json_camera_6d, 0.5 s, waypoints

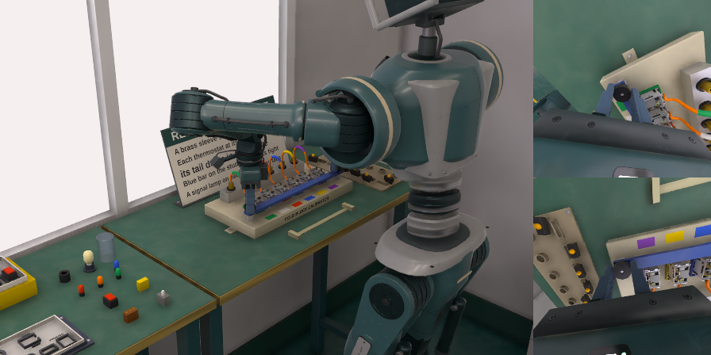R 207 -35 1937, 0 91 42, -69 30 -66, 29. L -43 72 1707, 0 91 42, -9 -42 90, 28. Base. Camera 849, 0 -91 -42
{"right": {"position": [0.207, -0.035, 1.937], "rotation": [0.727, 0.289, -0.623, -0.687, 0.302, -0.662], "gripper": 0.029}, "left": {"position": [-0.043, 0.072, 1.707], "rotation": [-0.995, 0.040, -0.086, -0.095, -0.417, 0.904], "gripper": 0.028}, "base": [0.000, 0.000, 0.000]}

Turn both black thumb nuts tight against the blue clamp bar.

{"right": {"position": [0.207, -0.035, 1.938], "rotation": [-0.194, 0.413, -0.890, -0.981, -0.084, 0.175], "gripper": 0.023}, "left": {"position": [-0.042, 0.072, 1.707], "rotation": [-0.589, -0.339, 0.734, 0.808, -0.247, 0.534], "gripper": 0.023}, "base": [0.000, 0.000, 0.000]}
